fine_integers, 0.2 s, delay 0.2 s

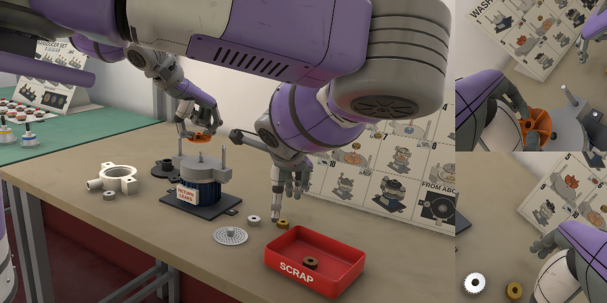R 490 -201 52, 0 0 -100, 98 18 0, 96, tips 15 -11 124, 24 104 125, 6 104 126, -10 40 66. L 471 10 148, 0 1 -100, -91 41 1, 8, tips 18 -30 107, 18 -62 108, 6 -45 63, -10 -43 56. Base. Camera -167 -525 416, 77 55 -33, 59 -81 3
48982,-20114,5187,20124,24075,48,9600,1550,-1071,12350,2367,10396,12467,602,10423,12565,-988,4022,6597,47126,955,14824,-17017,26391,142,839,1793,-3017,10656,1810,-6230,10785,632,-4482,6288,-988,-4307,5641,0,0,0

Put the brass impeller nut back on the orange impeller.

48987,-20106,5190,20123,24068,54,9600,1540,-1100,12413,2371,10490,12511,598,10439,12564,-986,4006,6544,47040,398,12748,-16871,26493,103,0,1779,-3330,10492,1894,-5709,10540,631,-4495,6331,-985,-4227,5699,4,4,0
